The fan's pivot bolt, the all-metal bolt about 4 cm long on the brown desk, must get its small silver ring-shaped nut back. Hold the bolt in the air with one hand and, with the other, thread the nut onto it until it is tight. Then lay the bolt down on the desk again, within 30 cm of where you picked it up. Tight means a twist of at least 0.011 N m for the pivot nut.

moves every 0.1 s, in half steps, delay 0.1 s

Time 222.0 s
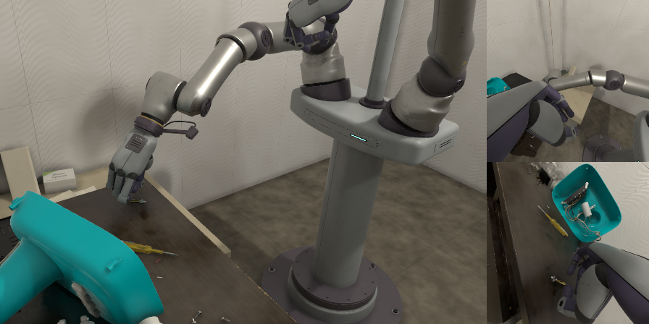C529 R447644460476597502471495404002t518534613i525568614m506536599r489530588 L538559475525581553597478488017t516466637i524431638m505432638r489469588

R511438517
R522440529
R529442539
R534444542500500500500
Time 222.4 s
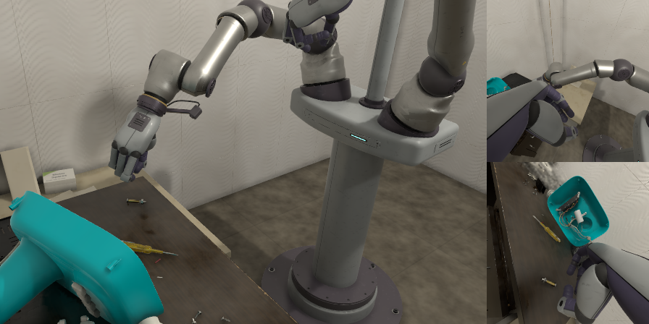C529 R449632463476597502471494404002t518534613i525568614m505536599r489530588 L538559475525581553597478488017t516466637i524431638m506432638r489469588

R531454539
R528462534
R520474525
R511484517
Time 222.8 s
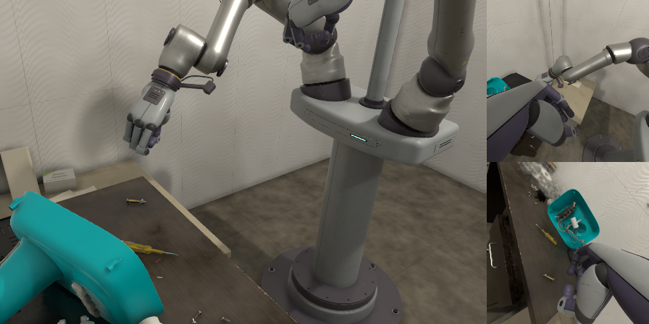C529 R455621472475597502471494404002t518534613i525568614m506536599r489530588 L538559475525581553597478488017t516466637i524431638m505432638r489469588

R507490510
hold
hold
hold
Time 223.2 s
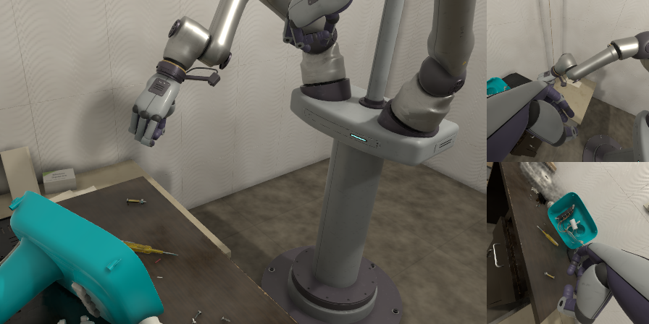C529 R457619474475597502471494404002t518534613i525568614m506536599r489530588 L539559475525581553597478488017t516466637i524431638m506432638r489469588

hold
hold
hold
hold
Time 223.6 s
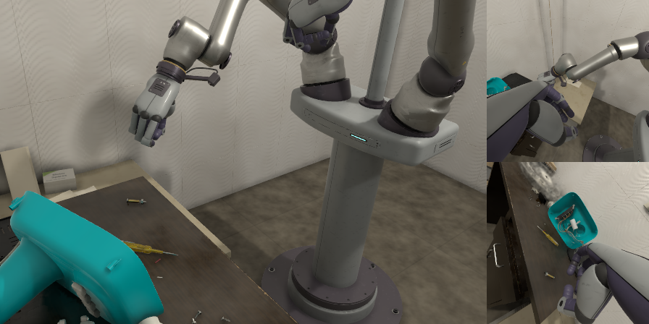C529 R457619474476597502471494404002t518534613i525568614m506536599r489530588 L538559475525581553597478488017t516466637i524431638m506432638r489469588

hold
hold
hold
hold
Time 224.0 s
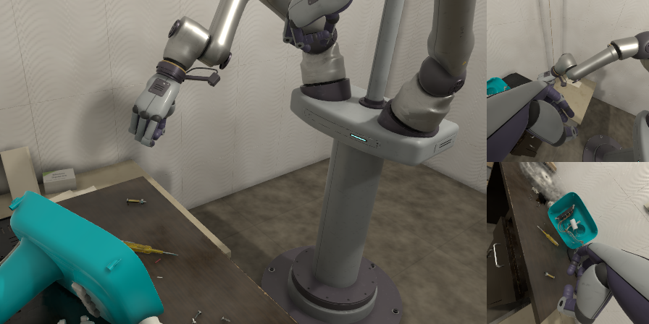C529 R457619474476597502471494404002t518534613i525568614m506536599r489530588 L538559475525581553597478488017t516466637i524431638m506432638r489469588

done
